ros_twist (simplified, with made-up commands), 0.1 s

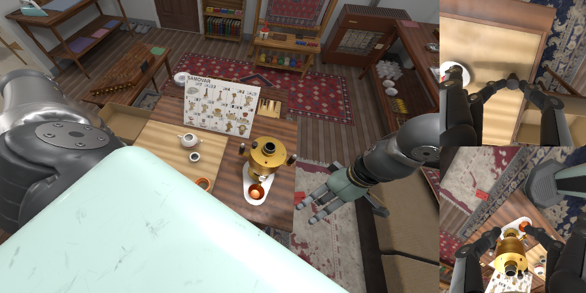R 423 -139 341, -1 0 -100, -94 35 1, 40, tips 0 -30 145, 23 103 129, 0 28 147, -23 102 129. L 182 708 41, 1 -1 -100, -41 91 -1, 19, tips 0 19 145, 23 -89 140, 0 -17 146, -23 -89 140. Base. Head 35 58. Camera 107 39 875, 43 30 -85, 57 -82 0

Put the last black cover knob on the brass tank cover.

right_twist: {linear: {x: 0.000, y: 0.000, z: 0.000}, angular: {x: 0.00, y: 0.00, z: 0.00}}
right_gripper: {position: 0.041}
right_thumb: {thumb_x: 0.000, thumb_y: 0.000, thumb_z: 0.000}
right_index: {index_x: 0.000, index_y: 0.000, index_z: 0.000}
right_middle: {middle_x: 0.000, middle_y: 0.000, middle_z: 0.000}
right_ring: {ring_x: 0.000, ring_y: 0.000, ring_z: 0.000}
left_twist: {linear: {x: 0.000, y: 0.000, z: 0.000}, angular: {x: 0.00, y: 0.00, z: 0.00}}
left_gripper: {position: 0.004}
left_thumb: {thumb_x: 0.000, thumb_y: 0.000, thumb_z: 0.000}
left_index: {index_x: 0.000, index_y: 0.013, index_z: 0.009}
left_middle: {middle_x: 0.000, middle_y: 0.000, middle_z: 0.000}
left_ring: {ring_x: 0.000, ring_y: -0.010, ring_z: -0.008}
cmd_vel: {linear: {x: 0.000, y: 0.000}, angular: {z: 0.00}}
head: {pan: 0.00, tilt: 0.00}
